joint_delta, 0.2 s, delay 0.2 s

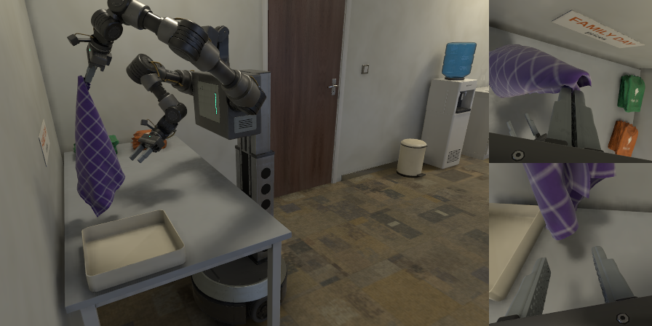R joints 113 -22 -129 125 -80 -56 50, 498 33 991, 81 30 -50, 35 -94 -1, 46. L joints 128 19 -93 67 -72 32 150, 631 81 1335, 33 -50 -80, -14 -86 49, 2. Torso joints 735. Base. Camera 796 1373 1454, -49 -79 -36, -85 53 -2

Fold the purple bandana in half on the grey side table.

R499503501498503499493500 L500499500500500500501501
